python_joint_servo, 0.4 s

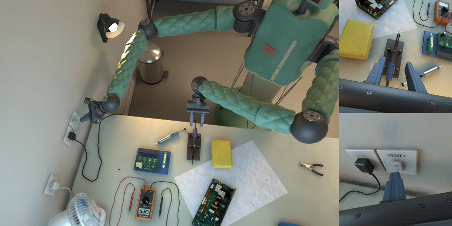R joints 76 58 -79 79 -155 64 77, 1005 -669 170, 65 -57 -51, -66 -76 0, 0. L joints 105 3 -109 108 68 -98 -45, 679 -161 162, 58 34 -74, 50 -87 0, 42. Torso joints 570. Base. Camera 1157 41 1257, -36 -29 -89, -58 82 -3
right.servo_j([1.333, 1.018, -1.383, 1.380, -2.698, 1.116, 1.342])
right.gripper.move(0.000)
left.servo_j([1.826, 0.058, -1.910, 1.888, 1.178, -1.702, -0.786])
left.gripper.move(0.042)
torso.move(0.570)
base.move(0.000, 0.000, 0.000)

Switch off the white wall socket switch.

right.servo_j([1.332, 1.008, -1.376, 1.315, -2.687, 1.067, 1.308])
left.servo_j([1.825, 0.057, -1.910, 1.886, 1.179, -1.702, -0.787])
